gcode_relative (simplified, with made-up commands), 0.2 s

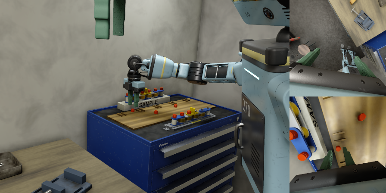R 516 -508 1011, 0 0 -100, -75 67 0, 33. L 440 362 1399, 0 0 -100, 0 -100 0, 110. Base. Camera 331 850 1418, 9 -96 -26, -99 -11 6

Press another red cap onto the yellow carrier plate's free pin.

T1 G91 G1 X0.2 Y1.1 Z-10.9
